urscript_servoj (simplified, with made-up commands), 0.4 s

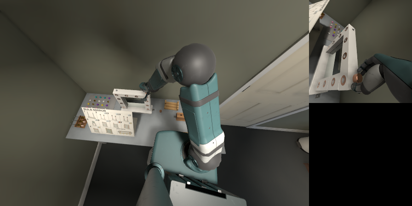R joints -42 31 122 -11 -20, 442 351 345, 18 -12 -98, 53 85 -1, 35, tips 15 22 124, 21 72 125, 4 72 125. Torso joints 875. Base. Head 12 62. Camera 3 187 1028, 46 10 -88, 22 -98 0
servoj([-0.7389, 0.5411, 2.1242, -0.1931, -0.3504])
rq_move(161)
set_thumb([0.015, 0.022, 0.124])
set_index([0.021, 0.072, 0.125])
set_middle([0.004, 0.072, 0.125])
set_torso([0.875])
set_base([0.000, 0.000, 0.0000])
set_head([0.2178, 1.0825])

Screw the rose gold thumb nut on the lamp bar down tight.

servoj([-0.7387, 0.5419, 2.1291, -0.2061, -0.3538])
rq_move(194)
set_thumb([0.015, 0.028, 0.124])
set_index([0.021, 0.066, 0.125])
set_middle([0.004, 0.064, 0.125])
set_base([0.000, 0.000, -0.0005])
